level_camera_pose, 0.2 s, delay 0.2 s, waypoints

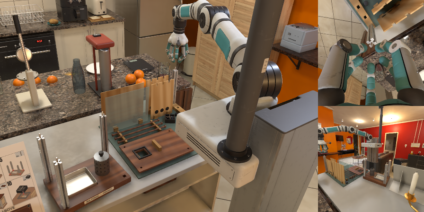R 126 621 1501, 0 100 1, -55 -1 84, 38, tips 0 -27 146, 26 -8 146, 16 22 146, -16 22 147, -26 -8 147. Base. Camera 935, 2 53 85, 100 -5 0
R531655625500600501445499584038t500500500i500500500m500500500r500500500l500500500 B500500500

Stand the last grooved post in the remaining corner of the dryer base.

R531658625500600500445500583037t500501500i500499501m500500501 B501500500
